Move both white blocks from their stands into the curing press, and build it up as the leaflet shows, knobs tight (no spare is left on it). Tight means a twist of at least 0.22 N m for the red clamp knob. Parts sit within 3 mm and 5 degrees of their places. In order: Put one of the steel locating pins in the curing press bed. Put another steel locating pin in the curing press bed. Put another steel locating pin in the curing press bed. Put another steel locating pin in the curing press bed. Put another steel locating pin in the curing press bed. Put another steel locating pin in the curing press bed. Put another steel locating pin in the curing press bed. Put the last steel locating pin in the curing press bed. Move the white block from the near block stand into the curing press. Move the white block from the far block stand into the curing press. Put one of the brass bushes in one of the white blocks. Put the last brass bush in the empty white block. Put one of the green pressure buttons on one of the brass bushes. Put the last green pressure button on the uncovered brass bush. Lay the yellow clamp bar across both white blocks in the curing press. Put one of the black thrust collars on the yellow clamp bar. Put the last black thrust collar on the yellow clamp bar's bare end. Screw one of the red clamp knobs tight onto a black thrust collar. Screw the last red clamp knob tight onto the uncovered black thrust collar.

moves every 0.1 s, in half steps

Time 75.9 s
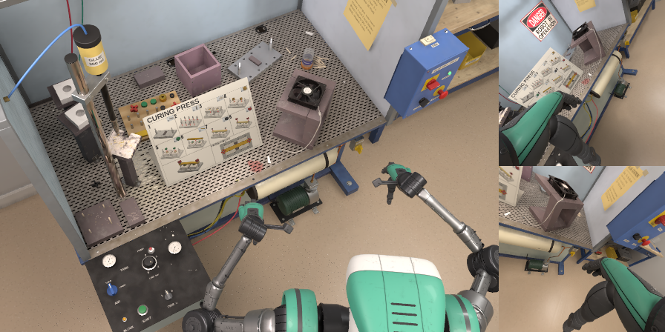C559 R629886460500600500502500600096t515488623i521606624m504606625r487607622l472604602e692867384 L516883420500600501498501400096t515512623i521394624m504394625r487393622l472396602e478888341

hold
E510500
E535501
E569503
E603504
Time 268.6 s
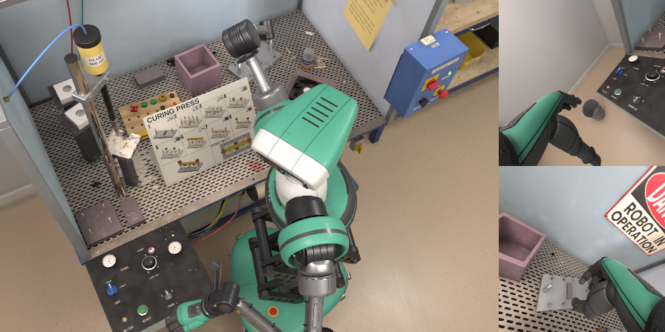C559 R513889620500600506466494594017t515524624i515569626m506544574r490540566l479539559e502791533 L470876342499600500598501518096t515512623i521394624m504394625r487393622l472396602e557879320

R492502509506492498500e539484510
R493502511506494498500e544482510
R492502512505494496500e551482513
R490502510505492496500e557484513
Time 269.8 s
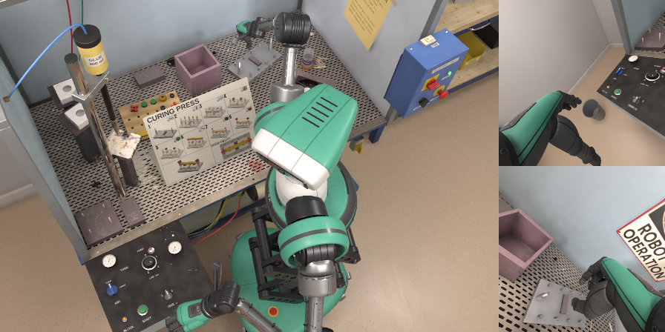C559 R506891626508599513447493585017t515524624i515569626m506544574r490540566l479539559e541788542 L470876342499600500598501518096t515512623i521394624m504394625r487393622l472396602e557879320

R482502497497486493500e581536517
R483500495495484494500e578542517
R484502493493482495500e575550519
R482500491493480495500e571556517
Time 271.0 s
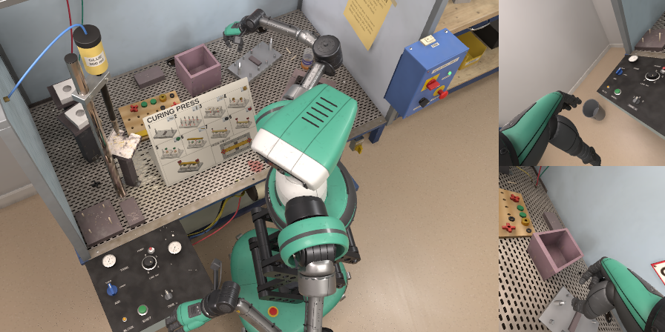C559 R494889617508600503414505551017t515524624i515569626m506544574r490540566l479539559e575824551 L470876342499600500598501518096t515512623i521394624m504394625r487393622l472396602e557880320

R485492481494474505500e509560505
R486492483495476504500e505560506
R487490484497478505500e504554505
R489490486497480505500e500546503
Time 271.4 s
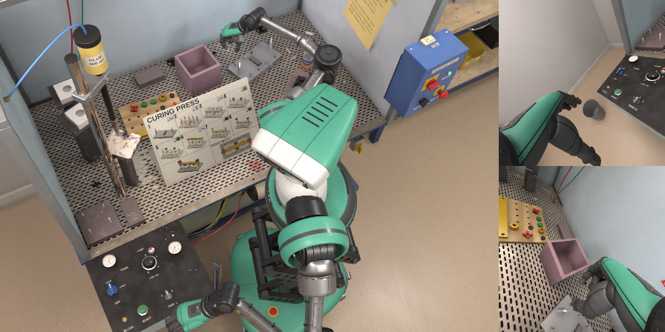C559 R491887614504600501407503536017t515524624i515569626m506544574r490540566l479539559e577836552 L470876342499600500598501518096t515512623i521394624m504394625r487393622l472396602e557879320

R491494486497482505500e497540503
R490494488498484504500e496536501
R492492491498486504500e497524503
R495496494498488504500e497524500
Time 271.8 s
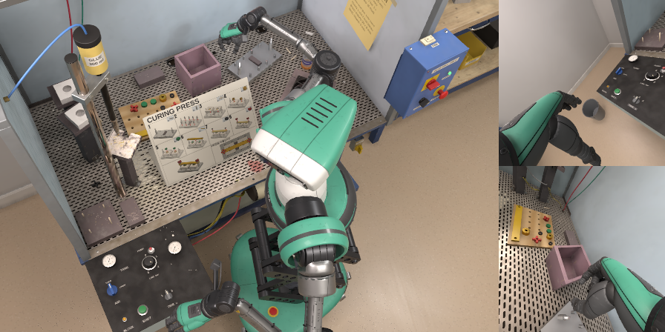C559 R490886611501600500403501526017t515524624i515569626m506544574r490540566l479539559e576843552 L470876342499600500598501518096t515512623i521394624m504394625r487393622l472396602e557880320

R496494495e498512501
R500500497500496500500e497512500
R499496498500498500500e500502500
hold
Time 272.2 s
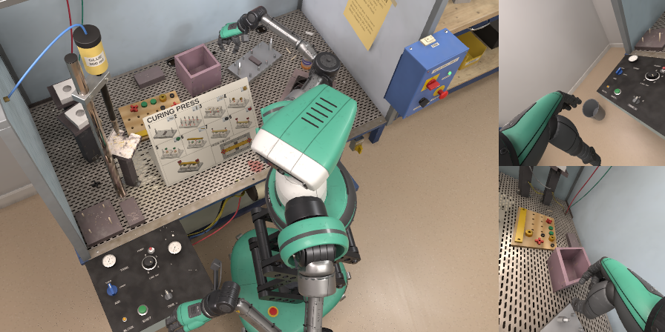C559 R490885611500600500403500523017t515524624i515569626m506544574r490540566l479539559e576845552 L470876342499600500598501518096t515512623i521394624m504394625r487393622l472396602e557880320

hold
hold
hold
R500500500 E493500
E475501
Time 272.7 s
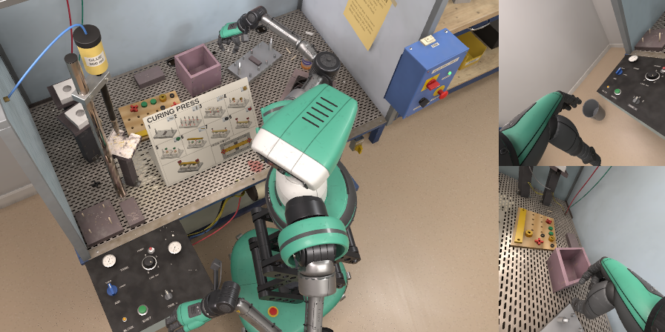C559 R489885611500600500403500523017t515524624i515569626m506544574r490540566l479539559e576845552 L470876342499600500598501518096t515512623i521394624m504394625r487393622l472396602e557880320

E447503
E414505
E384507
E358509
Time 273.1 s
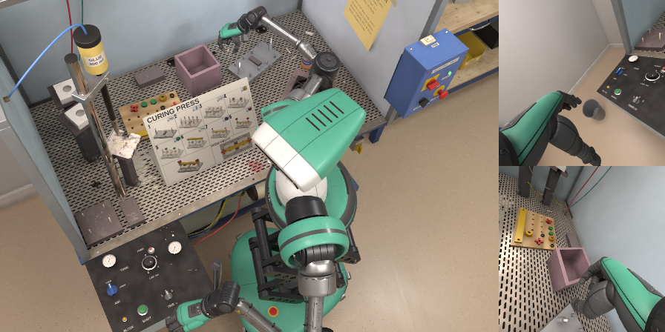C559 R489885611500600500403500523017t515524624i515569626m506544574r490540566l479539559e576845552 L470876342499600500598501518096t515512623i521394624m504394625r487393622l472396602e557880320

E340510
E329511
E327510
E334510
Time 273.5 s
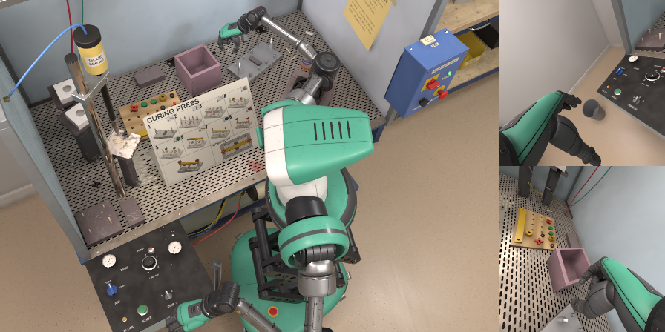C559 R489885611500600500403500523017t515524624i515569626m506544574r490540566l479539559e576845552 L470876342499600500598501518096t515512623i521394624m504394625r487393622l472396602e557880320

E348509
E371508
E399506
E432504
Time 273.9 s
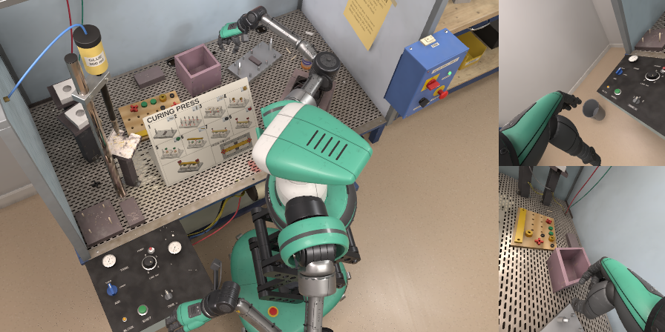C559 R489885611500600500403500523017t515524624i515569626m506544574r490540566l479539559e576845552 L470876342499600500598501518096t515512623i521394624m504394625r487393622l472396602e557880320

hold
hold
hold
hold
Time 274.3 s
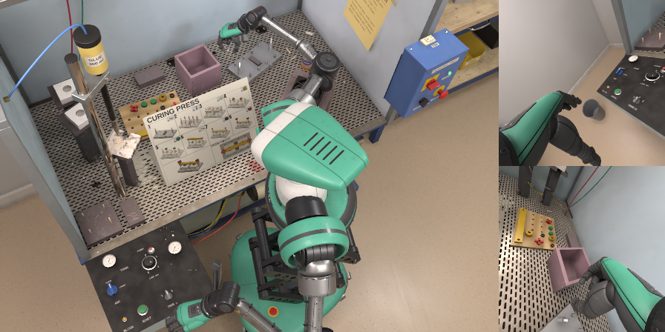C559 R489885611500600500403500523017t515524624i515569626m506544574r490540566l479539559e576845552 L470876342499600500598501518096t515512623i521394624m504394625r487393622l472396602e557880320

hold
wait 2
R482492487499502501500t501495500i500505500
R461486471499504501500t501490500i500510500
R434480452499508501500t500485500i499515500
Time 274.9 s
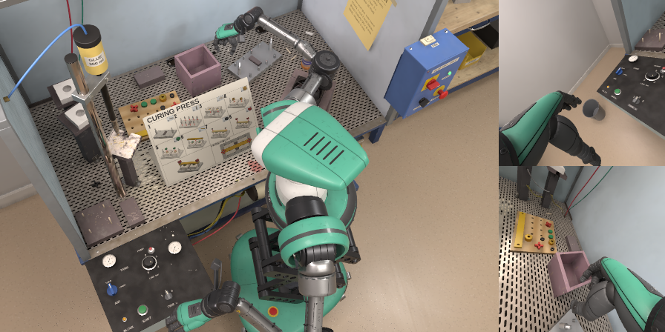C559 R484884607500600499403500525027t515518624i515576626m506544574r490540566l479539559e575844553 L470876342499600500598501518096t515512623i521394624m504394625r487393622l472396602e557880320

R420480441496510501500t500483500i500517500
R408480434496510501500t500482500i500517500
R405480431497510503500t500482500i500517499
R403480429497510503500e456486521
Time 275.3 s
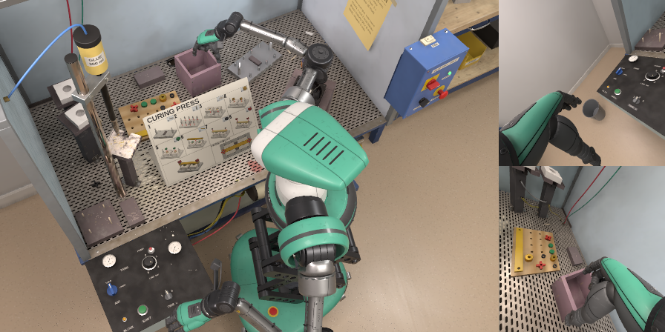C559 R466880594498600497405499532062t515494625i515600625m506544574r490540566l479539559e569839556 L470876342499600500598501518096t515512623i521394624m504394625r487393622l472396602e557880320

R403480429496510504500
R403480429496510504500
R403482429494510503500
R405482431496512501500
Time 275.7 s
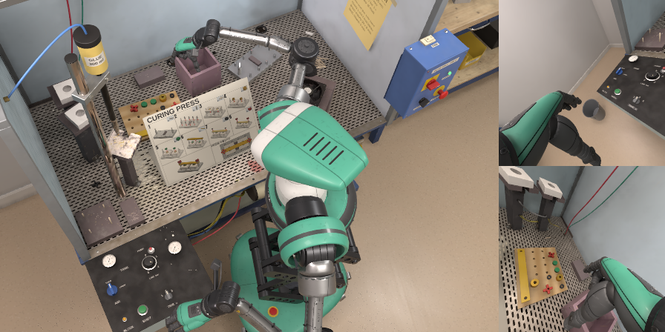C559 R446876579496600493408499539066t515492624i515602625m506544574r490540566l479539559e557836561 L470876342499600500598501518096t515512623i521394624m504394625r487393622l472396602e557880320

R405484431497512503500
R403484429497510503500
R403482429496510504500
R403482429496510504500
